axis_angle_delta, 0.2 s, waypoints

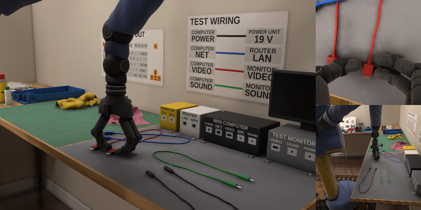R 476 -315 3, -4 1 -100, -1 -100 -1, 24, tips 0 -24 158, 15 22 160, -15 23 160. Base. Camera -323 -850 345, 88 43 -20, 44 -90 1

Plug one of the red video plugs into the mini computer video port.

position: 0.0 -0.4 -0.5; rotation: -0.32 0.95 -0.03 0.3; gripper: 1.7; thumb: 0.0 0.5 0.0; index: 0.0 -0.3 0.0; middle: 0.0 -0.4 0.0
